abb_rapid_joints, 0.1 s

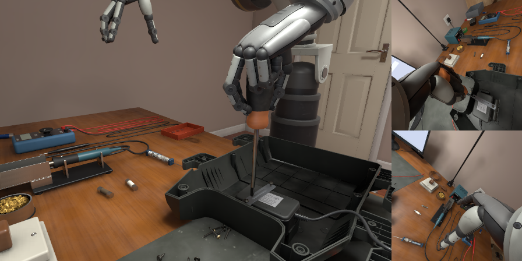R joints 107 34 -106 109 -125 70 -95, 594 -69 280, 0 0 -100, 100 0 0, 81, tips 13 -10 103, 18 89 104, 3 90 105, -11 90 102, -24 88 86. L joints 78 62 -83 98 82 -48 8, 580 241 192, -13 -7 -99, -86 51 8, 20, tips 12 -24 104, 20 -55 105, 6 -57 104, -9 -36 47, -18 -35 43. Torso joints 263. Camera 836 427 254, -61 -73 -30, -77 64 1
T_ROB_R: MoveAbsJ [107.3,34.5,-106.5,109.3,-124.8,69.6,-95.1], vmax, fine, tool0;
T_ROB_R: g_MoveTo 80.6;
T_ROB_R: Set_thumb [12.5,-10.3,103.3];
T_ROB_R: Set_index [17.8,89.0,104.3];
T_ROB_R: Set_middle [3.3,89.6,105.3];
T_ROB_R: Set_ring [-10.6,89.9,102.2];
T_ROB_R: Set_little [-23.7,87.8,85.8];
T_ROB_L: MoveAbsJ [78.1,61.5,-82.9,98.5,82.1,-47.7,7.6], vmax, fine, tool0;
T_ROB_L: g_MoveTo 19.6;
T_ROB_L: Set_thumb [12.1,-23.5,104.0];
T_ROB_L: Set_index [20.1,-54.6,104.6];
T_ROB_L: Set_middle [5.6,-56.8,104.3];
T_ROB_L: Set_ring [-8.8,-35.9,46.7];
T_ROB_L: Set_little [-18.4,-35.3,43.0];
Set_torso [263.4];

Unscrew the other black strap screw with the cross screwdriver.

T_ROB_R: MoveAbsJ [107.2,34.5,-106.5,109.2,-124.8,69.5,-95.1], vmax, fine, tool0;
T_ROB_L: MoveAbsJ [77.3,58.6,-80.2,90.7,98.9,-53.9,-24.5], vmax, fine, tool0;
T_ROB_L: g_MoveTo 4.6;
T_ROB_L: Set_thumb [13.6,-43.5,97.1];
T_ROB_L: Set_index [18.3,-47.1,102.9];
T_ROB_L: Set_middle [5.0,-48.9,100.9];
T_ROB_L: Set_ring [-9.0,-36.1,46.4];
T_ROB_L: Set_little [-18.1,-35.3,43.2];
